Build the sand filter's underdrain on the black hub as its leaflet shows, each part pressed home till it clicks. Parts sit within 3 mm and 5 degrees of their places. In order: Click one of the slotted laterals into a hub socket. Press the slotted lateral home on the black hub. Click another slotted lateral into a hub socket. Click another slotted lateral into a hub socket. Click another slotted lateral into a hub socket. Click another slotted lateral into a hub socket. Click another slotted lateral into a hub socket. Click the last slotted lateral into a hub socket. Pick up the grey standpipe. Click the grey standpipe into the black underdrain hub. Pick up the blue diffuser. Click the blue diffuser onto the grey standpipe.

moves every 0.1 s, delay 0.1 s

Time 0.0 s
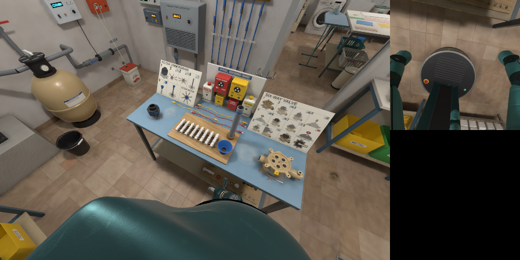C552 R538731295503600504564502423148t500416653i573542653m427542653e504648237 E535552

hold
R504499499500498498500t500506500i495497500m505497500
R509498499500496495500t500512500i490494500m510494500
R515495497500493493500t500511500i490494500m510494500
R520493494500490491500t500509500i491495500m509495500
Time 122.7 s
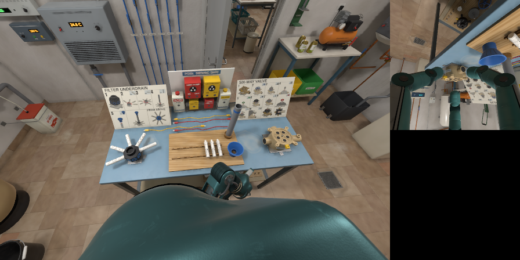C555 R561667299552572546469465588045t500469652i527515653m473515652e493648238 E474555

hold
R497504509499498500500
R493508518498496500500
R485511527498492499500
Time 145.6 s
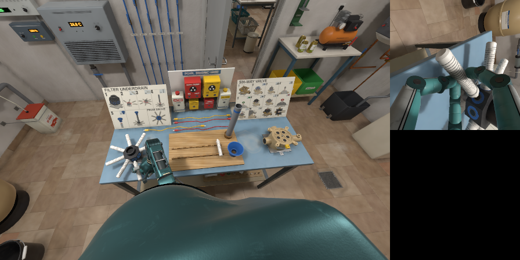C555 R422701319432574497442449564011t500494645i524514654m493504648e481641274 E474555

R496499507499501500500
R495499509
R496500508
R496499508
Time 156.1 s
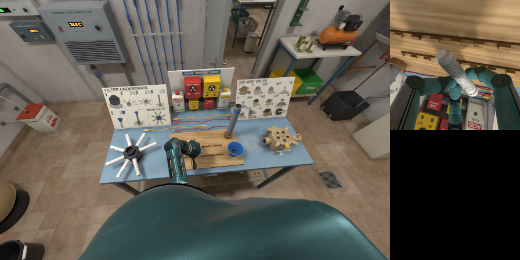C555 R498691350514583554406494533011t500494644i524514653m493504647e491646262 E474555

R449498489499484502500
R448497490499484501500
R448498490499484501500
R449500489499484501500
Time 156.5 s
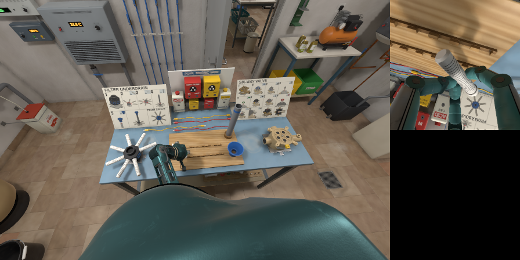C555 R478690346502584555401494513011t500494644i524514653m493504647e489646258 E474555

R449502488499484501500m526486477
R449506487499483500500
R450510486499482500500
R454513487499483500500
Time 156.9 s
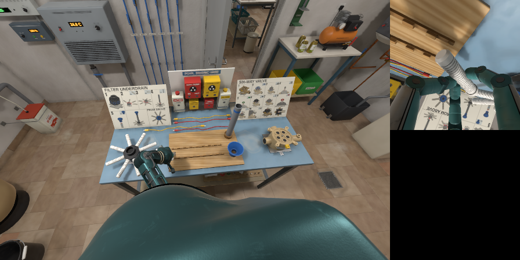C555 R456692341489584553401494489011t500494644i524514653m493504647e486646257 E474555

R459514490499485500500
R467511495499490500500
R474507499499494500500
R484503501m526486477
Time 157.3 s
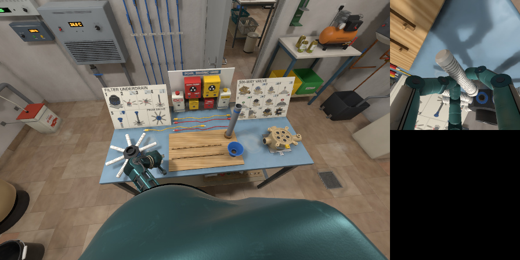C555 R440697338480585549404494472011t500494644i524514653m493504647e482645258 E474555

R492501501m526486477
R497500501m526487477
R498499501m526487477
Rm526487477
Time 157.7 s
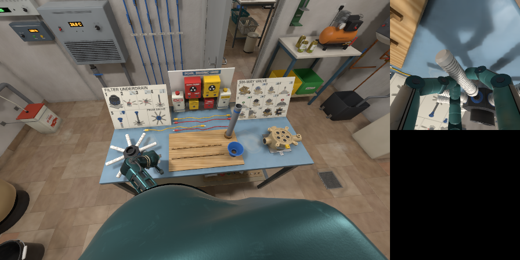C555 R436698338480585548405494470011t500494644i524514653m493504647e479645260 E474555

R499500500m526487477
Rm526487477
Rm526487477
Rm526487477
Rm526487477
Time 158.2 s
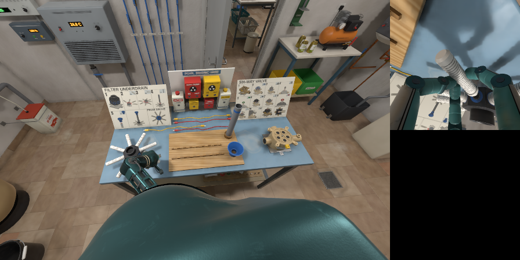C555 R436698338479585548405494470011t500494644i524514653m493504647e479645260 E474555

R499500501m526487477
R496499502m526487477
R493499503m526487477
R491499502m526487477
R491499502t501512491m526487477
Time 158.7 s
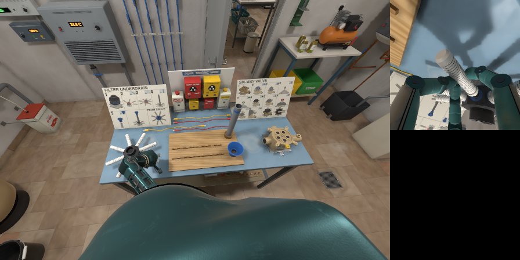C555 R434698339480585548405494470011t500494644i524514653m493504647e478644261 E474555

R491499503m526487477
R491500503m526487477
R490500503m526487477
R490500503i457475466m526487477
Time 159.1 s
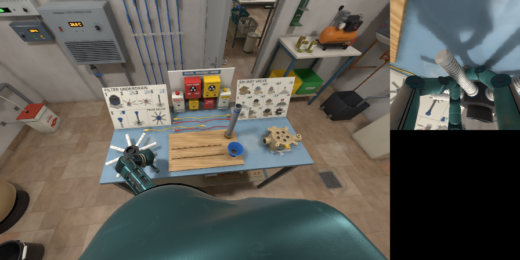C555 R430697340480585548405494470011t500494644i524514653m493504647e475643263 E474555

R491500503m526487477
R489499503t500512492i457475467m526485476
R487499504
R486500505
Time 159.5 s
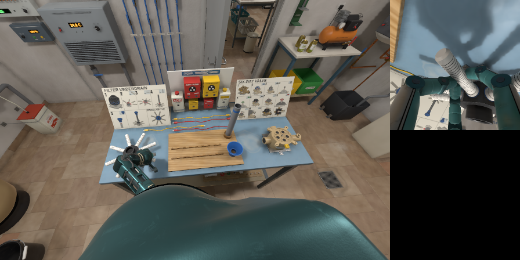C555 R428698341481586548404495471010t500494644i524514653m493504647e471642265 E474555

R486499504
Rt500511493
R491500502
R496500501
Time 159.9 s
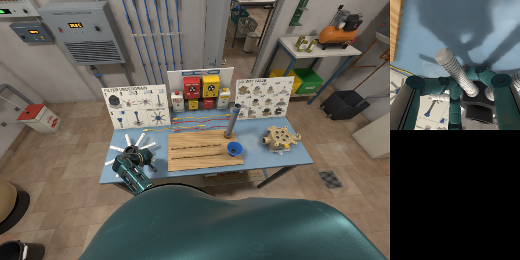C555 R427697341481586548405495471010t500495644i524514653m494504647e470641265 E474555

R501500499
R505500498
R505500498
R505500498500501501500
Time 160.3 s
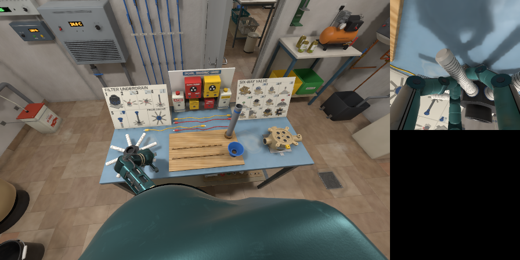C555 R430697340479585548405494470010t500495644i524514653m493504647e474642263 E474555

hold
hold
R502500499i457475467m525486477
R501500500t500503498i465480478m516491486
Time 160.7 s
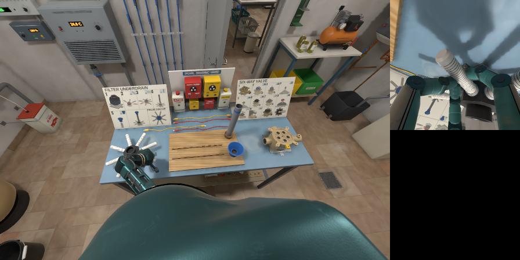C555 R430697340479585548405493470010t500495644i524514653m494504647e475643263 E474555

R500501499t500488505i485491493m497502500
R500501498t500477508i500500499m482510505
Rt500475509i502501500m479512506
R500501500t500478506i503502499m482510504
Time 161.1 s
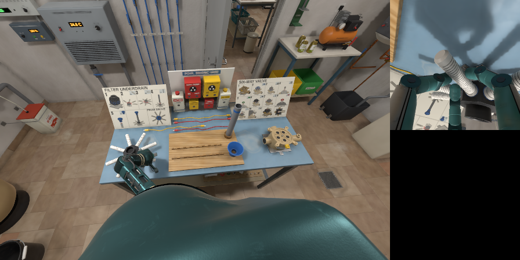C555 R429698340479585548405493471034t500475651i524514653m481511651e474642264 E474555

Rt500492502m492504502
Rt500500499i501501500m499501500
R500498499t500503499
R502490493
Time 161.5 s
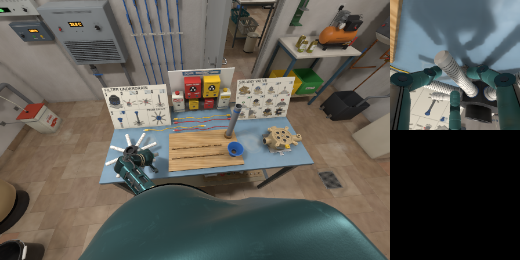C555 R429698340479585548405493471046t500468652i527515652m473516653e474642263 E474555

R507480489t500501500
R517471491
R527464498501500499500
R537463506501500498500
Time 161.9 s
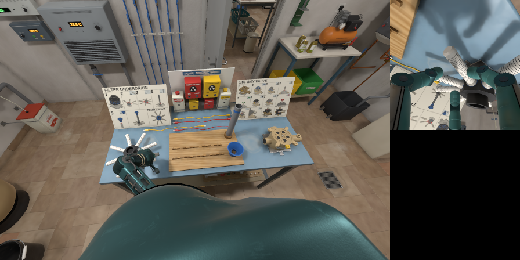C555 R434688337479585548405494471045t500469652i527515653m474515652e478644260 E474555

R542465513501499497500t500497500i503502500m497502500
R545469517501499496500t500491500i507504500m492504500
R546471519501499496500t500490500i508505500m492505500
R547473520502499495500
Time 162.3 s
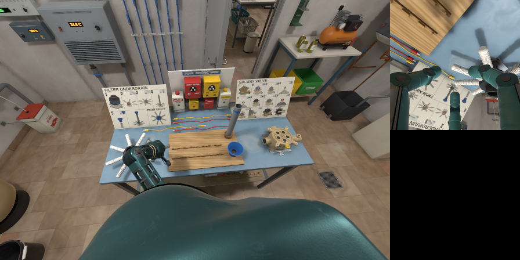C555 R454672343483585549405498469058t500462652i532519653m468519653e485646259 E474555

R547474520502498494500
R548475520502498493500
R548475520502499492500
R549476519502499492500
